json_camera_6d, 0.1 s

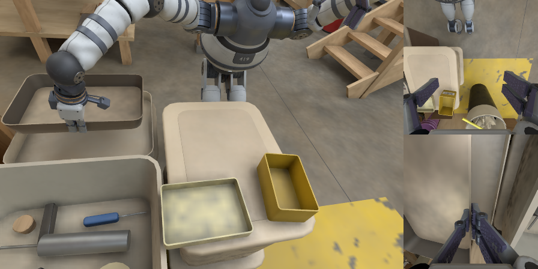R -366 -24 626, -36 49 80, 15 87 -47, 2. L 359 -306 594, -13 67 73, 98 -5 21, 120. Camera 1251, 12 -67 -73
{"right": {"position": [-0.366, -0.024, 0.626], "rotation": [0.922, 0.049, 0.384, 0.148, 0.872, -0.467], "gripper": 0.002}, "left": {"position": [0.359, -0.306, 0.594], "rotation": [-0.180, -0.739, 0.649, 0.976, -0.050, 0.214], "gripper": 0.120}}

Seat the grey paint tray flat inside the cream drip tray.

{"right": {"position": [-0.378, 0.006, 0.659], "rotation": [0.921, 0.053, 0.386, 0.141, 0.878, -0.457], "gripper": 0.000}, "left": {"position": [0.359, -0.306, 0.594], "rotation": [-0.180, -0.740, 0.648, 0.976, -0.051, 0.214], "gripper": 0.120}}
